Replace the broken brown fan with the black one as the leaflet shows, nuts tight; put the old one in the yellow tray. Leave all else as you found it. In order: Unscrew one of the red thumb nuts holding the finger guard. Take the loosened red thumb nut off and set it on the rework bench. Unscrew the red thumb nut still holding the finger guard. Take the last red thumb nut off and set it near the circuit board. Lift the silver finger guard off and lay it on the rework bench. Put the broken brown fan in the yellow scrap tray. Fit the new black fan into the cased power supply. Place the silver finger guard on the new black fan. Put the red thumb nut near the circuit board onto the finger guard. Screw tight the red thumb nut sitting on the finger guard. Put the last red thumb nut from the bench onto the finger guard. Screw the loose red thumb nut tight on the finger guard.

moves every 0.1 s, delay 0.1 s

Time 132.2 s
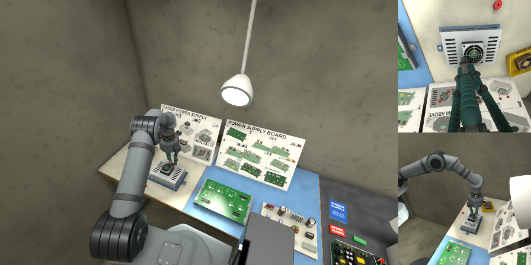C542 R463698406500600500400500494020e458595355

hold
hold
hold
R500500500500498500510
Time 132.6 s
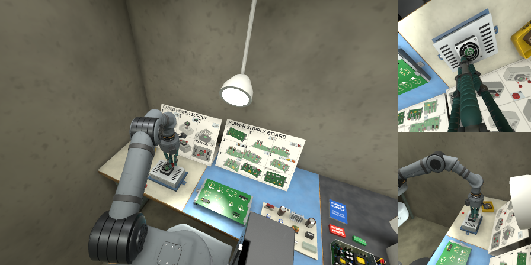C542 R463698406500600500401500514020e458595355

R500500500500493500500
R500500500500474500500
R500500500500455500500
R500500500500446500500
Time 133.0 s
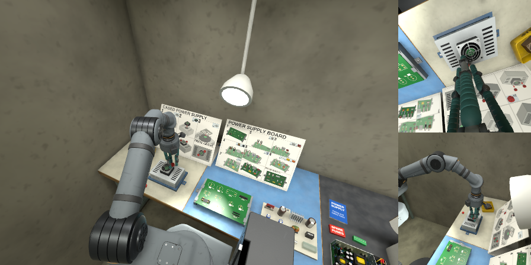C542 R463698406500600500401500487030e458594355

R501500501500445500500
R500500500500445500500
R500500500500445500500
R499499500500444500500
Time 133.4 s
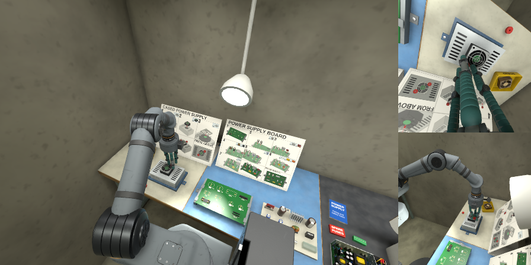C542 R463698406500600500442500418030e459592357

R500500500499444500500
R500500500499444501500
R501500500500445501500
R501500500500445501500
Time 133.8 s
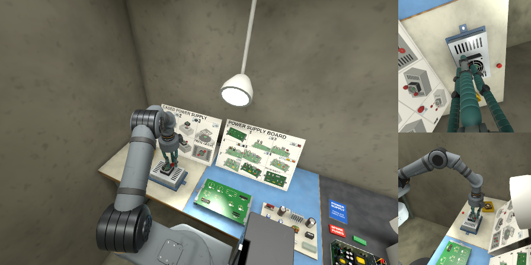C542 R463698406500600499512499401030e459590358

R500500499500444500500
R500500500500444500500e500498501
R499500500500445500500
R500500500500445500500
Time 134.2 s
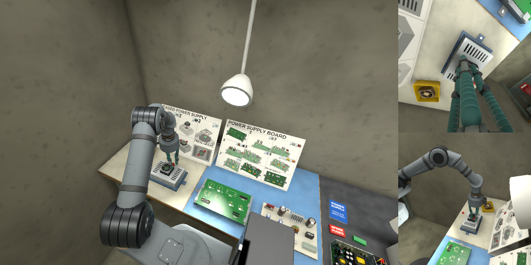C542 R463698406500600500582500442030e460588359

R500500500500444500500
R501500500499444501500
R500500500499445501500
R500500501500445500500
